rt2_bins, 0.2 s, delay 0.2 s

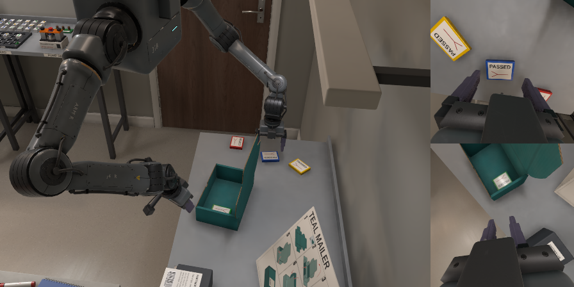R 218 -215 191, 14 40 -91, 95 -32 0, 32. L 379 302 63, 0 0 -100, -97 -24 0, 94. Base. Camera 590 -1003 1169, -25 72 -64, 94 33 0

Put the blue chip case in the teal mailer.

0 128 128 128 128 128 128 169 130 127 108 128 128 155 0 128 128 128
